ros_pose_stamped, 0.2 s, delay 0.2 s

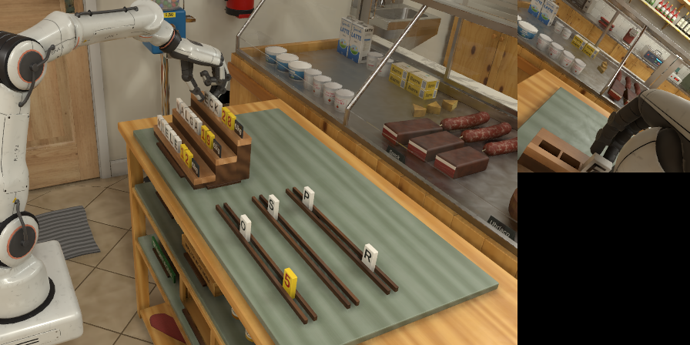R 653 325 177, 19 1 -98, 98 -3 19, 20, tips 21 46 177, 34 87 178, 9 87 177, -14 57 92, -31 56 82. Base. Camera 86 -1033 784, 42 75 -51, 89 -45 6
pose: {position: {x: 0.6529, y: 0.3254, z: 0.1772}, orientation: {x: 0.714, y: 0.693, z: 0.073, w: 0.064}}
gripper: {position: 0.0198}
thumb: {thumb_x: 0.0212, thumb_y: 0.0459, thumb_z: 0.1767}
index: {index_x: 0.0339, index_y: 0.0872, index_z: 0.1781}
middle: {middle_x: 0.0086, middle_y: 0.0869, middle_z: 0.1775}
ring: {ring_x: -0.0139, ring_y: 0.0570, ring_z: 0.0915}
little: {little_x: -0.0307, little_y: 0.0557, little_z: 0.0820}
base: {forward: 0.0000, left: 0.0000, turn_left: 0.000}

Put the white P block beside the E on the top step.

pose: {position: {x: 0.6589, y: 0.2995, z: 0.2316}, orientation: {x: 0.710, y: 0.696, z: 0.077, w: 0.067}}
gripper: {position: 0.0240}
thumb: {thumb_x: 0.0211, thumb_y: 0.0434, thumb_z: 0.1767}
index: {index_x: 0.0339, index_y: 0.0887, index_z: 0.1781}
middle: {middle_x: 0.0086, middle_y: 0.0891, middle_z: 0.1775}
ring: {ring_x: -0.0139, ring_y: 0.0571, ring_z: 0.0930}
little: {little_x: -0.0295, little_y: 0.0555, little_z: 0.0848}
